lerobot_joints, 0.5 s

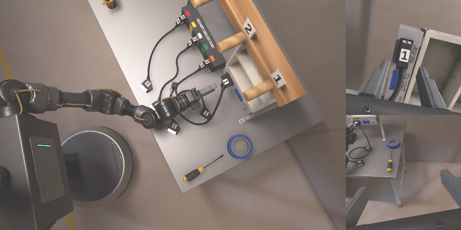R joints 85 104 -3 144 -78 38 -51, 291 -411 1211, 81 30 -51, 41 -90 12, 110. L joints 41 -1 -38 81 48 -34 -92, 780 149 967, 98 20 0, 0 0 100, 42. Torso joints 638. Base. Camera 547 -63 1963, 5 15 -99, 97 -26 1
{"right_j1.pos": 84.8, "right_j2.pos": 103.9, "right_j3.pos": -2.5, "right_j4.pos": 143.7, "right_j5.pos": -78.4, "right_j6.pos": 37.9, "right_j7.pos": -51.0, "right_grip.pos": 100, "left_j1.pos": 41.3, "left_j2.pos": -1.2, "left_j3.pos": -37.8, "left_j4.pos": 80.9, "left_j5.pos": 48.3, "left_j6.pos": -34.4, "left_j7.pos": -92.2, "left_grip.pos": 38, "t1.pos": 638.1, "forward.pos": 0.0, "left.pos": 0.0, "turn_left.pos": 0.0}

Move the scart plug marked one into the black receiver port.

{"right_j1.pos": 84.7, "right_j2.pos": 103.9, "right_j3.pos": -2.5, "right_j4.pos": 143.7, "right_j5.pos": -78.4, "right_j6.pos": 37.9, "right_j7.pos": -51.0, "right_grip.pos": 100, "left_j1.pos": 35.4, "left_j2.pos": -1.9, "left_j3.pos": -42.1, "left_j4.pos": 94.4, "left_j5.pos": 60.3, "left_j6.pos": -36.4, "left_j7.pos": -104.9, "left_grip.pos": 41, "t1.pos": 638.1, "forward.pos": 0.1, "left.pos": 0.0, "turn_left.pos": 0.0}
